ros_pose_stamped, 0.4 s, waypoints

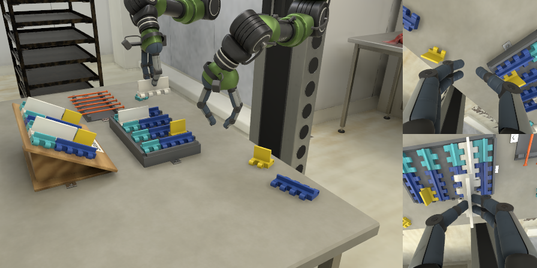R 493 -32 163, -1 -1 -100, -20 -98 1, 2, tips 0 -9 145, 12 9 146, -12 9 146. L 480 257 121, -2 2 -100, 57 -82 -3, 21, tips 0 20 145, 12 -19 146, -12 -19 146. Base. Camera 1066 879 482, -58 -69 -42, -77 64 1
right_pose: {position: {x: 0.4932, y: -0.0324, z: 0.1630}, orientation: {x: 0.995, y: -0.100, z: -0.002, w: 0.004}}
right_gripper: {position: 0.0017}
right_thumb: {thumb_x: 0.0000, thumb_y: -0.0095, thumb_z: 0.1448}
right_index: {index_x: 0.0115, index_y: 0.0094, index_z: 0.1463}
right_middle: {middle_x: -0.0115, middle_y: 0.0092, middle_z: 0.1463}
left_pose: {position: {x: 0.4795, y: 0.2566, z: 0.1215}, orientation: {x: -0.954, y: -0.301, z: 0.005, w: 0.012}}
left_gripper: {position: 0.0211}
left_thumb: {thumb_x: 0.0000, thumb_y: 0.0196, thumb_z: 0.1450}
left_index: {index_x: 0.0115, index_y: -0.0186, index_z: 0.1464}
left_middle: {middle_x: -0.0115, middle_y: -0.0186, middle_z: 0.1464}
base: {forward: 0.0000, left: 0.0000, turn_left: 0.000}

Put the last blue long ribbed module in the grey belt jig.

right_pose: {position: {x: 0.5691, y: 0.0721, z: 0.1500}, orientation: {x: 0.996, y: -0.088, z: -0.001, w: 0.000}}
right_gripper: {position: 0.0000}
right_thumb: {thumb_x: 0.0000, thumb_y: -0.0018, thumb_z: 0.1416}
right_index: {index_x: 0.0115, index_y: 0.0034, index_z: 0.1441}
right_middle: {middle_x: -0.0115, middle_y: 0.0034, middle_z: 0.1438}
left_pose: {position: {x: 0.4606, y: 0.3520, z: 0.1207}, orientation: {x: -0.816, y: -0.578, z: 0.004, w: 0.008}}
left_gripper: {position: 0.0210}
left_thumb: {thumb_x: 0.0000, thumb_y: 0.0197, thumb_z: 0.1449}
left_index: {index_x: 0.0115, index_y: -0.0187, index_z: 0.1463}
left_middle: {middle_x: -0.0115, middle_y: -0.0188, middle_z: 0.1464}
base: {forward: -0.0002, left: -0.0002, turn_left: 0.000}
